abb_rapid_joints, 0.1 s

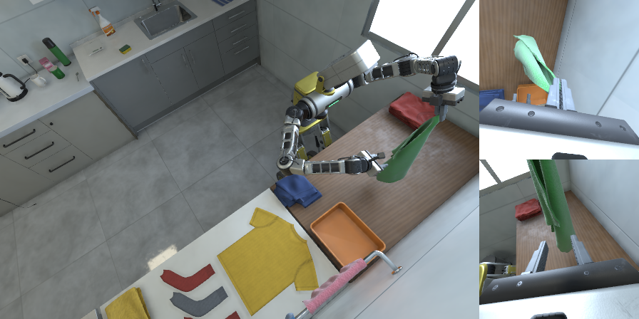R joints 86 49 -66 93 -55 63 -39, 497 -90 344, 14 85 -50, 99 -17 -1, 45. L joints 131 10 -82 48 93 -106 -50, 530 92 541, 47 1 -88, 88 1 47, 3. Torso joints 375. Base. Camera 662 -808 1345, -49 17 -86, 54 83 -14
T_ROB_R: MoveAbsJ [86.4,49.3,-65.9,93.1,-55.2,62.9,-38.8], vmax, fine, tool0;
T_ROB_R: g_MoveTo 45.0;
T_ROB_L: MoveAbsJ [131.3,9.6,-82.0,48.0,92.7,-106.3,-49.7], vmax, fine, tool0;
T_ROB_L: g_MoveTo 2.5;
Set_torso [375.2];
Set_base [0.0,0.0,0.0];

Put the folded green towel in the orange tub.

T_ROB_R: MoveAbsJ [85.7,42.1,-66.2,83.5,-50.5,68.4,-49.3], vmax, fine, tool0;
T_ROB_R: g_MoveTo 39.9;
T_ROB_L: MoveAbsJ [131.3,9.5,-82.0,47.8,92.8,-106.4,-49.9], vmax, fine, tool0;
T_ROB_L: g_MoveTo 0.1;
